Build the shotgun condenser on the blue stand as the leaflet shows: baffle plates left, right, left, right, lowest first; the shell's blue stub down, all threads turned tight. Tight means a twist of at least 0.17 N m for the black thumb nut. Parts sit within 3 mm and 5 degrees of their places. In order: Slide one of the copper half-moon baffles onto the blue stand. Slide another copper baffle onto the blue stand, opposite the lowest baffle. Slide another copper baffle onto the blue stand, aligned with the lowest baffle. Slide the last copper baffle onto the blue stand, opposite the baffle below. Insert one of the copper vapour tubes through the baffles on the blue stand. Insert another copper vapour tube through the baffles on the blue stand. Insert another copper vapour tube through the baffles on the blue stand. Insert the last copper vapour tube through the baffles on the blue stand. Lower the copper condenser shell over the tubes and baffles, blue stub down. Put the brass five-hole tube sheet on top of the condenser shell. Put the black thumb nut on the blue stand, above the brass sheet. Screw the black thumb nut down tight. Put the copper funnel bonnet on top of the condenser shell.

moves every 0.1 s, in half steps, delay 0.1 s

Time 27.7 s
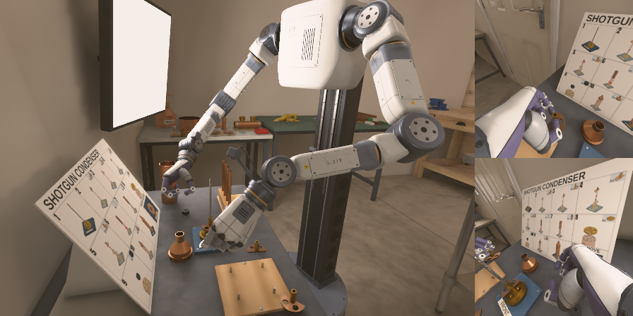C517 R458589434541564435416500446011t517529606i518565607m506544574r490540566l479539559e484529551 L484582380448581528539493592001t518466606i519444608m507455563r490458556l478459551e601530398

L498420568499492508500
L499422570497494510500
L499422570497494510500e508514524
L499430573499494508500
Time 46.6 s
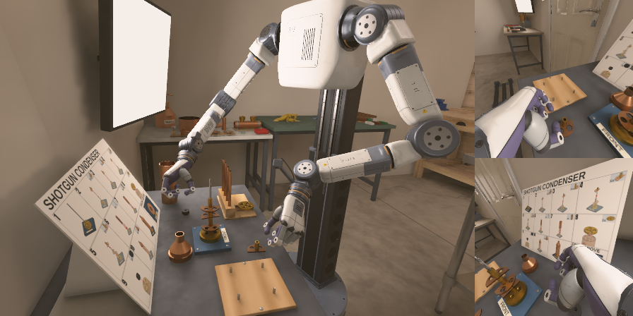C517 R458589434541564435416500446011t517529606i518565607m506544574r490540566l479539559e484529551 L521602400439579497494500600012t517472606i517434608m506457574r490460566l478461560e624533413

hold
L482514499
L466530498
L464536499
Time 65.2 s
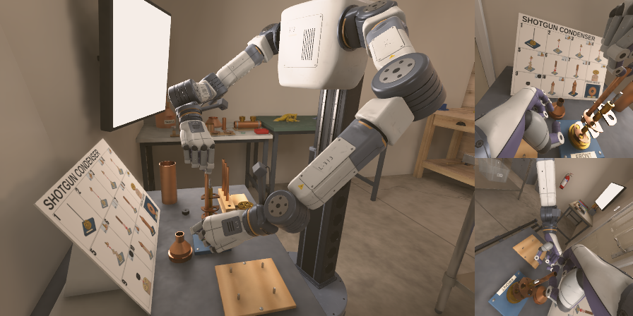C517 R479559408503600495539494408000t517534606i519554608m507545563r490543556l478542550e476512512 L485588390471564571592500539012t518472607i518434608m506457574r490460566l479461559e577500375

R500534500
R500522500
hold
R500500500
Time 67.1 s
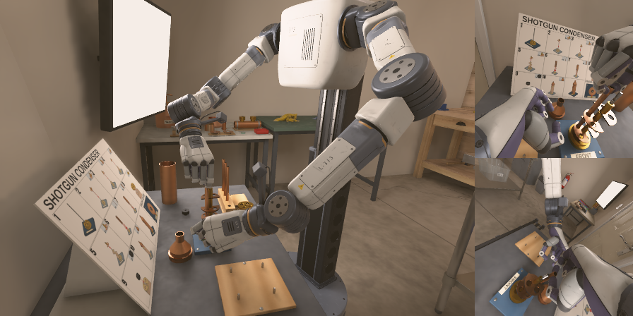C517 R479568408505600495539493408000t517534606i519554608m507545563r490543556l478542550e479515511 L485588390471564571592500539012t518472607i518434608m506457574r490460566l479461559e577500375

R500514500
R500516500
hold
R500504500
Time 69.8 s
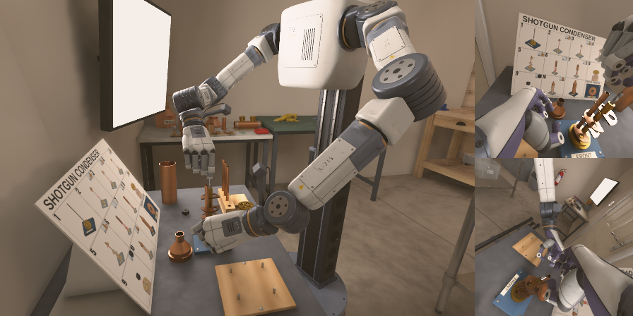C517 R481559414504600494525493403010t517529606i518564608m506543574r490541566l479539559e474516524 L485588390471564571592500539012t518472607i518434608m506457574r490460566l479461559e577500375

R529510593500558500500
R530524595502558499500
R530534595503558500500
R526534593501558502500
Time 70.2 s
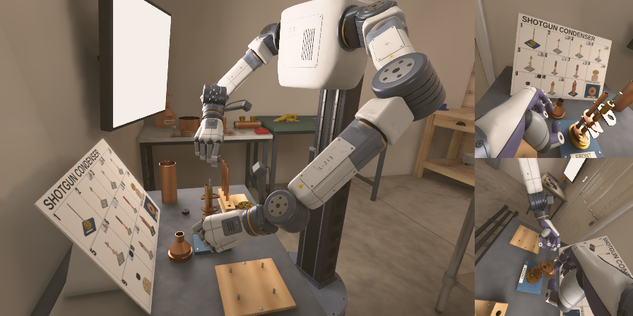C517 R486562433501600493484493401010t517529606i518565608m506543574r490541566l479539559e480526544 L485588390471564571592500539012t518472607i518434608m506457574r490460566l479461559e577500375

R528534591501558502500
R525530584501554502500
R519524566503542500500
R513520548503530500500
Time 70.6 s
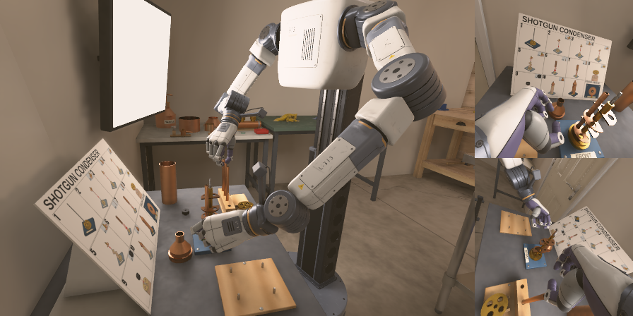C517 R491568452497600493448493415010t517529606i518565608m506543574r490541566l479539559e494534558 L485588390471564571592500538012t518472607i518434608m506457574r490460566l479461559e577500375

R507512522503516500500
R502506506
hold
R500500500
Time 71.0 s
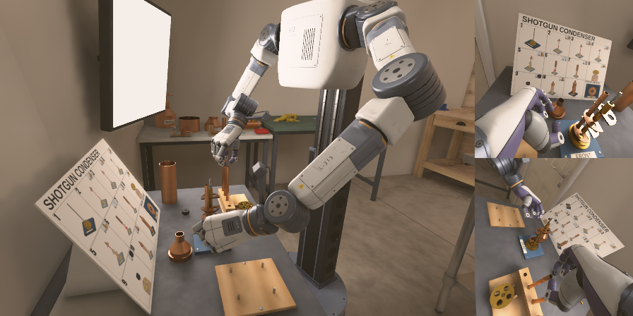C517 R492570456496600495439494421010t517529606i518565608m506543574r490541566l479539559e496536560 L485588390471564571592500539012t518472607i518434608m506457574r490460566l479461559e577500375

hold
R500506500
R497518500
R497526500
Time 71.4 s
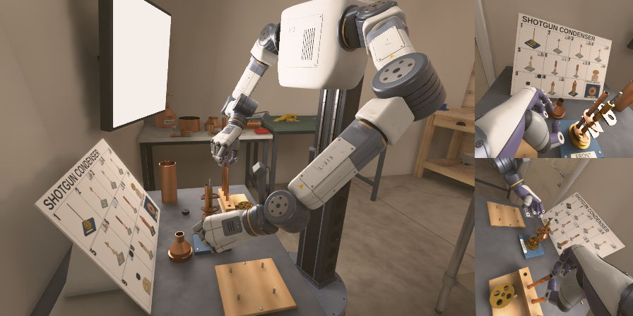C517 R492571456496600495440494421010t517529606i518565608m506543574r490541566l479539559e497536560 L485588390471564571592500539012t518472607i518434608m506457574r490460566l479461559e577500375

R497528500
R500520500
hold
hold
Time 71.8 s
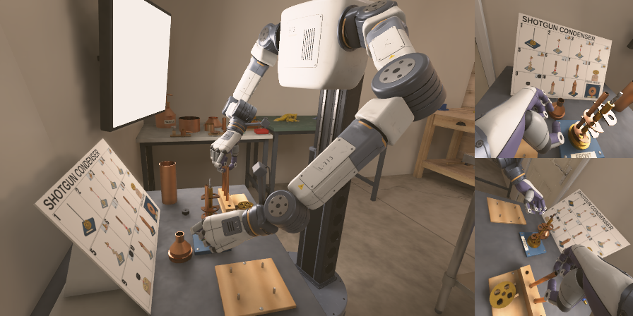C517 R492575456496600495440494420010t517529606i518565608m506543574r490541566l479539559e498536561 L485588390471564571592500539012t518472607i518434608m506457574r490460566l479461559e577500375

hold
Rt500505500i500495500
hold
Ri501495500
Rt500502500i501495500
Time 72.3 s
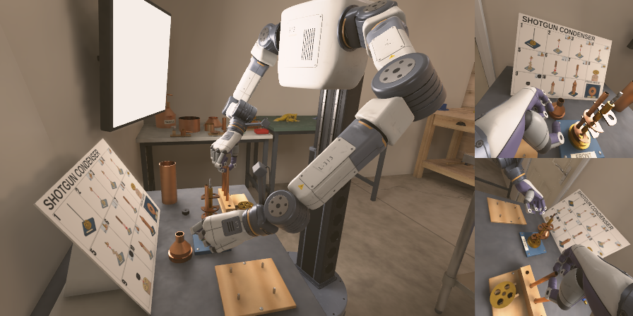C517 R492575456496600495440494421004t518533607i518560608m506543574r490541566l479539559e498536561 L485588390471564571592500539012t518472607i518434608m506457574r490460566l479461559e577500375

Ri501495500
Rt500502500i500495500
Rt500499499i500499499
Rt500502498i500497498m500500499r500500499l500500499
Rt501505497i501495496m500500497r500500497l500500497
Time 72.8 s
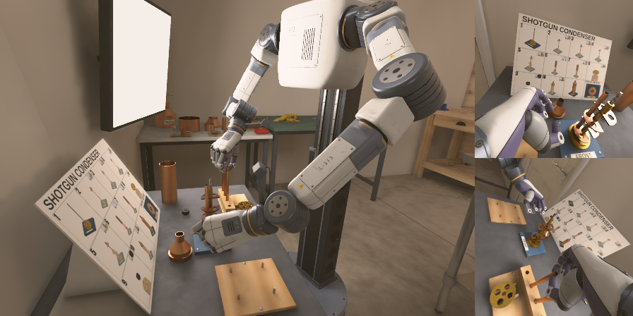C517 R492575456496600495440494421001t517534606i519556608m506543574r490541566l479539559e498536561 L485588390471564571592500539012t518472607i518434608m506457574r490460566l479461559e577500375

Rt501507497i501493496l501500497
Rm500500497r500500497
Rt501507497i502493497m500500497r500500497l501501498
Rm500500497l500500498
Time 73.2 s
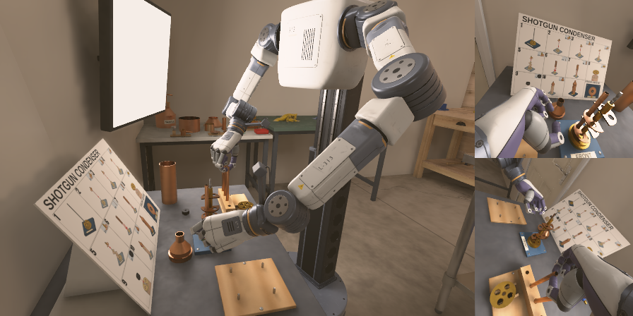C517 R492575456496600495440494421000t518535606i519555607m506543571r490541562l479539556e498536561 L485588390471564571592500539012t518472607i518434608m506457574r490460566l479461559e577500375

Rm500500497r500500497l500500498
Ri500493496m500500497l500500498
R500496500m500500497r500501497l500501498
R500478500
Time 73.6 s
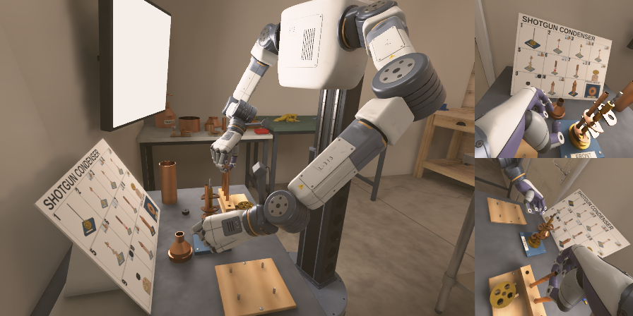C517 R492575456496600495440494421000t518535606i520555608m506544567r490540559l479540553e498536561 L485588390471564571592500539012t518472607i518434608m506457574r490460566l479461559e577500375

R500456500m500500497l500501498
R499440498m500501498r499501498
R498436494
R491442474
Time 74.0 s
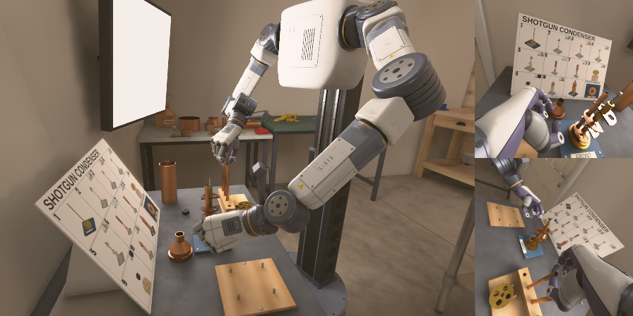C517 R492566456496600495440494421000t518535606i519555608m506544563r490542556l478541551e495535559 L485588390471564571592500539012t518472607i518434608m506457574r490460566l479461559e577500375

R483448453
R478454437e473490426
R475454429
R474454427
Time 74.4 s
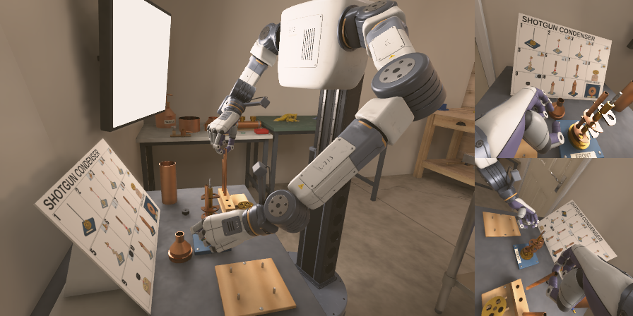C517 R488555446496600495440494420000t518535606i519555608m506544563r490542556l478541551e491534544 L485588390471564571592500539012t518472607i518434608m506457574r490460566l479461559e577500375

R475454429
R476454431
R476456431
R474464427
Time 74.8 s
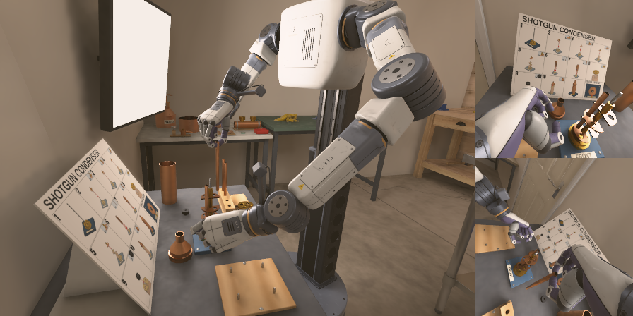C517 R483546431497600495440494420000t518535606i519555608m506544563r490542556l478541551e488529528 L485588390471564571592500539012t518472607i518434608m506457574r490460566l479461559e577500375

R474472427
R479484438
R483492453
R490498473
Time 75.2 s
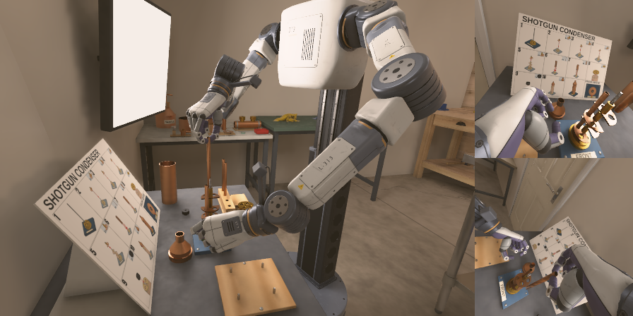C517 R478541417497600496440494420000t518535606i519555608m506544563r490542556l478541551e487524516 L485588390471564571592500539012t518472607i518434608m506457574r490460566l479461559e577500375

hold
hold
R500500503
hold
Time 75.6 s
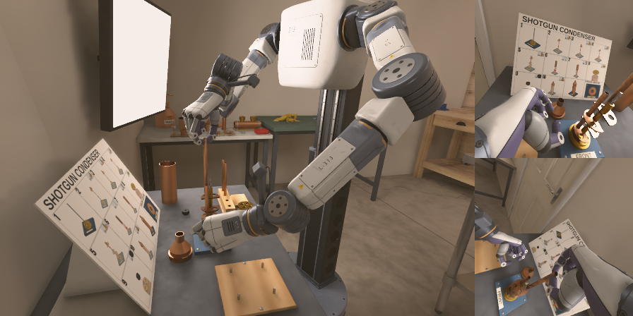C517 R477541415497600495440494420000t518535606i519555608m506544563r490542556l478541551e487524515 L485588390471564571592500539012t518472607i518434608m506457574r490460566l479461559e577500375

hold
hold
R502502499498500501500
R502504499
R502506499
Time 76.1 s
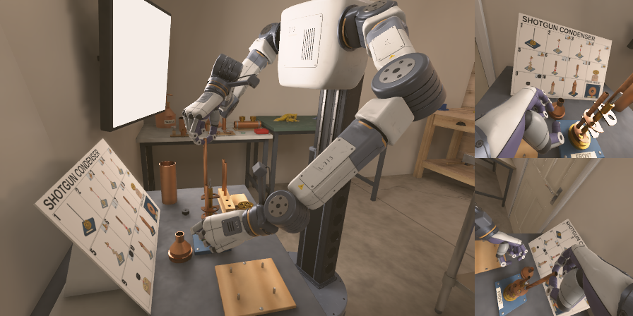C517 R477541415496600494440493421000t518535606i519555608m506544563r490542556l478541551e487524515 L485588390471564571592500539012t518472607i518434608m506457574r490460566l479461559e577500375

R502504499
hold
hold
hold
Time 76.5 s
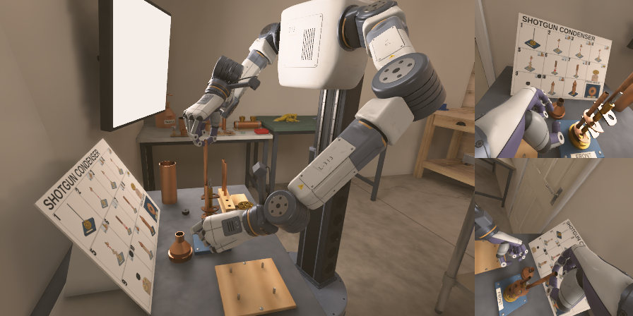C517 R478542415496600494440493421000t518535606i519555608m506544563r490542556l478541551e487525515 L485588390471564571592500539012t518472607i518434608m506457574r490460566l479461559e577500375

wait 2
R500504500
R500508500500500503500
R500512500
R500512500500500500500
R500508500
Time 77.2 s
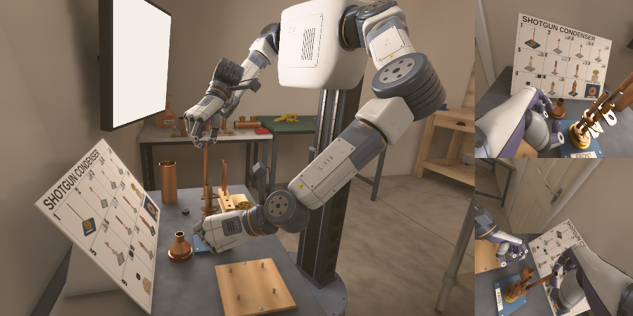C517 R478544415495600494440492421000t518535606i519555608m506544563r490542556l478541551e488525516 L485588390471564571592500539012t518472607i518434608m506457574r490460566l479461559e577500375

R500504500
hold
hold
hold
R500516500
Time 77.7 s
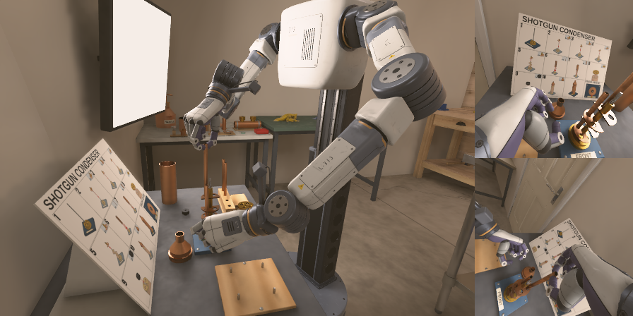C517 R478544415495600494440493421000t518535606i519555608m506544563r490542556l478541551e488525516 L485588390471564571592500539012t518472607i518434608m506457574r490460566l479461559e577500375

R499534498
R499544498e503508510
R499542498
R499540498
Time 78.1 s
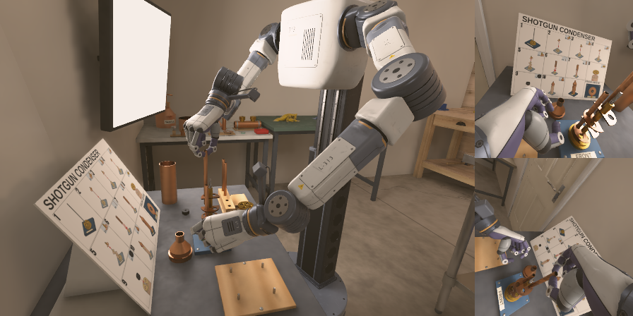C517 R478551414495600494440493421000t518535606i519555608m506544563r490542556l478541551e489527517 L485588390471564571592500538012t518472607i518434608m506457574r490460566l479461559e577500375

R500534500
R500520500
R500508500
hold
